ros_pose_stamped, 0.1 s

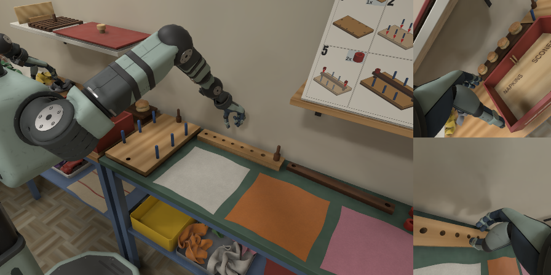R 636 -302 123, 0 0 -100, 85 -53 0, 24, tips 12 21 105, 20 58 105, 5 58 105, -8 34 55. L 361 422 208, 0 0 -100, -100 0 0, 81, tips 13 10 103, 18 -89 104, 3 -89 105, -11 -90 102. Base. Camera -165 -699 694, 69 44 -58, 55 -84 2
right_pose: {position: {x: 0.6363, y: -0.3022, z: 0.1230}, orientation: {x: 0.876, y: 0.483, z: 0.002, w: 0.001}}
right_gripper: {position: 0.0243}
right_thumb: {thumb_x: 0.0125, thumb_y: 0.0212, thumb_z: 0.1046}
right_index: {index_x: 0.0197, index_y: 0.0580, index_z: 0.1055}
right_middle: {middle_x: 0.0053, middle_y: 0.0581, middle_z: 0.1050}
right_ring: {ring_x: -0.0082, ring_y: 0.0339, ring_z: 0.0553}
left_pose: {position: {x: 0.3608, y: 0.4223, z: 0.2082}, orientation: {x: 0.707, y: -0.707, z: 0.000, w: 0.001}}
left_gripper: {position: 0.0806}
left_thumb: {thumb_x: 0.0126, thumb_y: 0.0103, thumb_z: 0.1033}
left_index: {index_x: 0.0178, index_y: -0.0890, index_z: 0.1043}
left_middle: {middle_x: 0.0034, middle_y: -0.0895, middle_z: 0.1053}
left_ring: {ring_x: -0.0106, ring_y: -0.0901, ring_z: 0.1021}
base: {forward: 0.0000, left: 0.0000, turn_left: 0.000}

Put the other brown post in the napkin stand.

right_pose: {position: {x: 0.6388, y: -0.3391, z: 0.1216}, orientation: {x: 0.886, y: 0.463, z: 0.001, w: 0.002}}
right_gripper: {position: 0.0241}
right_thumb: {thumb_x: 0.0124, thumb_y: 0.0208, thumb_z: 0.1041}
right_index: {index_x: 0.0201, index_y: 0.0573, index_z: 0.1054}
right_middle: {middle_x: 0.0052, middle_y: 0.0588, middle_z: 0.1051}
right_ring: {ring_x: -0.0082, ring_y: 0.0339, ring_z: 0.0550}
left_pose: {position: {x: 0.3609, y: 0.4222, z: 0.2082}, orientation: {x: 0.707, y: -0.707, z: 0.000, w: 0.001}}
base: {forward: 0.0001, left: 0.0000, turn_left: 0.000}
